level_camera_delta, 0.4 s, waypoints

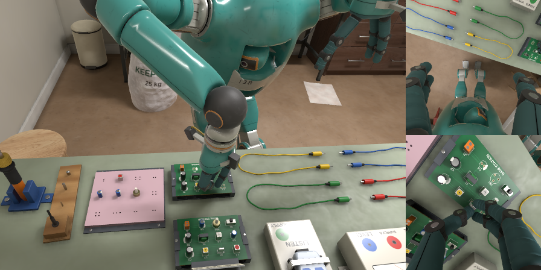R 56 498 387, 1 99 12, 60 -10 80, 0, tips 0 -7 145, 12 8 146, -12 4 145. L 326 250 536, 0 100 0, -93 0 -37, 126, tips 0 75 145, 12 -74 147, -12 -74 147. Camera 547, 4 68 74, 100 -7 0

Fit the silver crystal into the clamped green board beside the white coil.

R500502500500500500500t500503498i500495498m500499500 L500500500
